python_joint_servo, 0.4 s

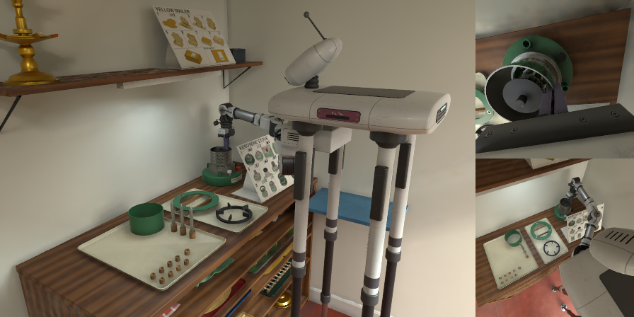R joints 57 99 -86 56 -85 98 -6, 823 -310 1033, 1 1 -100, 11 -99 -1, 2. Torso joints 666. Base. Camera -401 1225 1613, 57 -76 -31, -80 -59 -2
arm.servo_j([0.987, 1.721, -1.499, 0.975, -1.477, 1.705, -0.111])
arm.gripper.move(0.002)
torso.move(0.666)
base.move(0.000, 0.000, 0.000)

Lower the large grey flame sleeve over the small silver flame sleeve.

arm.servo_j([0.987, 1.705, -1.506, 0.972, -1.482, 1.691, -0.117])
arm.gripper.move(0.000)
